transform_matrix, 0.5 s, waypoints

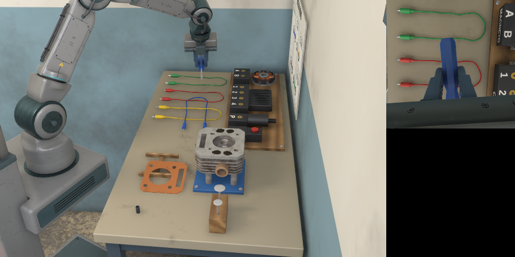R 632 -185 968, 27 17 -95, 54 -84 0, 22. Base. Camera -614 -989 1619, 70 48 -53, 55 -84 -3
matrix: 0.794 0.545 0.270 0.632 0.517 -0.839 0.170 -0.185 0.319 0.004 -0.948 0.968; gripper: 0.022
base: 0.000 0.000 0.000

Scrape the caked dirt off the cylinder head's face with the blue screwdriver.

matrix: 0.662 0.720 0.209 0.505 0.688 -0.694 0.214 -0.253 0.299 0.002 -0.954 0.994; gripper: 0.000
